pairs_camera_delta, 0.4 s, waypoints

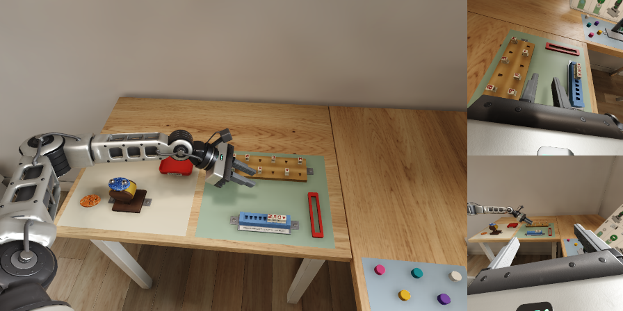R 158 374 240, 5 -74 67, 98 -10 -18, 110. L 45 59 769, 83 41 38, -10 78 -62, 28. Camera 715, -3 -62 -78

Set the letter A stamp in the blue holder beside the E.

R: rotation rx=+0.0 ry=+0.1 rz=+0.1 | L: position x=-44 y=-74 z=+71 rotation rx=+0.0 ry=-0.8 rz=+0.6
